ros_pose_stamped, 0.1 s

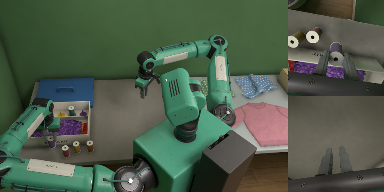R 467 -172 203, 0 0 -100, -33 94 0, 15. L 573 302 106, 1 -1 -100, 56 83 0, 28. Base. Camera -329 563 1136, 55 -51 -66, -65 -76 5
right_pose: {position: {x: 0.4667, y: -0.1725, z: 0.2031}, orientation: {x: -0.167, y: 0.986, z: 0.000, w: 0.001}}
right_gripper: {position: 0.0147}
left_pose: {position: {x: 0.5727, y: 0.3022, z: 0.1065}, orientation: {x: 0.296, y: 0.955, z: -0.002, w: 0.004}}
left_gripper: {position: 0.0281}
base: {forward: 0.0000, left: 0.0000, turn_left: 0.000}

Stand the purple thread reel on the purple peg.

right_pose: {position: {x: 0.4667, y: -0.1727, z: 0.2032}, orientation: {x: -0.167, y: 0.986, z: 0.000, w: 0.001}}
left_pose: {position: {x: 0.5814, y: 0.2870, z: 0.1315}, orientation: {x: 0.296, y: 0.955, z: -0.002, w: 0.002}}
left_gripper: {position: 0.0243}
